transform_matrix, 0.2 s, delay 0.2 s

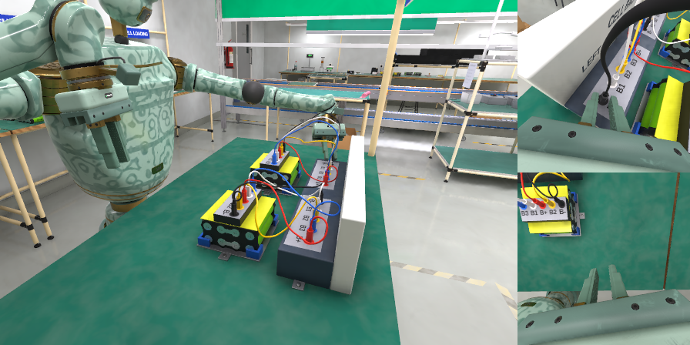R 370 -348 252, 15 2 -99, 19 -98 1, 20. L 705 232 95, 23 -67 -71, -94 -33 1, 20. Base. Camera 752 -695 431, -29 86 -41, 95 32 1
right matrix: 0.970 0.192 0.150 0.370 0.190 -0.981 0.022 -0.348 0.152 0.007 -0.988 0.252; gripper: 0.020
left matrix: 0.241 -0.942 0.232 0.705 -0.667 -0.334 -0.666 0.232 0.705 0.006 -0.709 0.095; gripper: 0.020
base: 0.000 0.000 0.000

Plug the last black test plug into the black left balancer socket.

right matrix: 0.970 0.193 0.150 0.370 0.192 -0.981 0.023 -0.348 0.152 0.007 -0.988 0.252
left matrix: 0.242 -0.942 0.235 0.690 -0.666 -0.337 -0.665 0.275 0.705 0.004 -0.709 0.139
